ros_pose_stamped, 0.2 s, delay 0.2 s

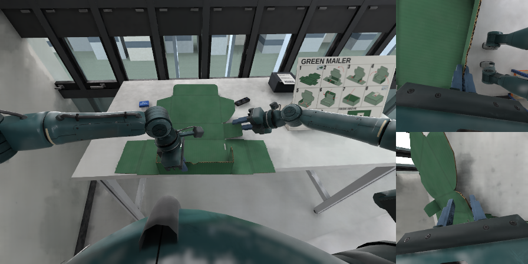R 557 -263 51, 53 60 -60, -13 -64 -76, 34. L 394 -16 53, -4 -24 -97, -99 17 0, 3. Base. Head -10 46. Camera 108 -14 515, 68 -12 -72, -17 -99 0
right_pose: {position: {x: 0.5574, y: -0.2631, z: 0.0511}, orientation: {x: -0.878, y: 0.171, z: -0.225, w: 0.387}}
right_gripper: {position: 0.0342}
left_pose: {position: {x: 0.3944, y: -0.0160, z: 0.0531}, orientation: {x: 0.638, y: -0.760, z: 0.080, w: 0.093}}
left_gripper: {position: 0.0026}
base: {forward: 0.0000, left: 0.0000, turn_left: 0.000}
head: {pan: -0.171, tilt: 0.807}

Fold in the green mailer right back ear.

right_pose: {position: {x: 0.5402, y: -0.2128, z: 0.0730}, orientation: {x: -0.935, y: 0.143, z: -0.205, w: 0.251}}
right_gripper: {position: 0.0339}
left_pose: {position: {x: 0.3938, y: -0.0169, z: 0.0527}, orientation: {x: 0.634, y: -0.764, z: 0.078, w: 0.094}}
left_gripper: {position: 0.0000}
base: {forward: 0.0001, left: 0.0000, turn_left: 0.000}
